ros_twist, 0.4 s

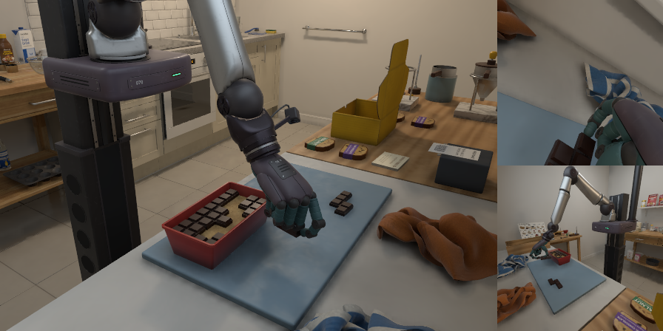R 606 -120 72, 0 1 -100, 97 -24 0, 27, tips 16 18 107, 16 75 107, 6 45 63, -10 42 56, -22 42 51. Base. Camera 869 -644 450, -51 76 -40, 83 56 1

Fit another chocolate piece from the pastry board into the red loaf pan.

twist: {linear: {x: -0.112, y: -0.055, z: 0.035}, angular: {x: 0.02, y: 0.00, z: -1.17}}
gripper: {position: 0.011}
thumb: {thumb_x: 0.000, thumb_y: 0.000, thumb_z: 0.000}
index: {index_x: 0.000, index_y: 0.000, index_z: 0.000}
middle: {middle_x: 0.000, middle_y: 0.000, middle_z: 0.000}
ring: {ring_x: 0.000, ring_y: 0.000, ring_z: 0.000}
little: {little_x: 0.000, little_y: 0.000, little_z: 0.000}
cmd_vel: {linear: {x: 0.000, y: 0.000}, angular: {z: 0.000}}
